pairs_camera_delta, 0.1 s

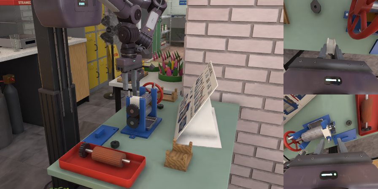R -50 -38 1045, 0 94 35, -61 28 -74, 43. L -30 -10 1337, 1 94 34, -39 32 -87, 25. Base. Camera 552, 0 -94 -35

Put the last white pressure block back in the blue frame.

R: position x=-45 y=+21 z=-2 rotation rx=+0.0 ry=+23.2 rz=+8.7 | L: position x=+6 y=-49 z=-33 rotation rx=+0.3 ry=+0.0 rz=+0.1 grip=-25 | base forward=+0 left=+0 turn_left=+0.0
